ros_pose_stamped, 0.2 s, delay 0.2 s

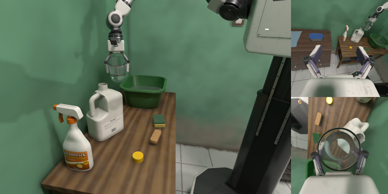R 531 -483 329, 8 22 -97, 89 -46 -3, 76. L 546 278 524, 51 -81 -28, -82 -56 14, 96. Camera 849 184 517, -53 -75 -40, -82 57 2
right_pose: {position: {x: 0.5313, y: -0.4835, z: 0.3295}, orientation: {x: -0.849, y: -0.514, z: -0.093, w: 0.073}}
right_gripper: {position: 0.0757}
left_pose: {position: {x: 0.5457, y: 0.2780, z: 0.5244}, orientation: {x: 0.725, y: -0.334, z: 0.504, w: 0.329}}
left_gripper: {position: 0.0960}

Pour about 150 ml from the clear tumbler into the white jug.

right_pose: {position: {x: 0.5552, y: -0.5575, z: 0.2941}, orientation: {x: -0.863, y: -0.500, z: -0.057, w: 0.033}}
right_gripper: {position: 0.0665}
left_pose: {position: {x: 0.5456, y: 0.2775, z: 0.5245}, orientation: {x: 0.725, y: -0.334, z: 0.505, w: 0.329}}
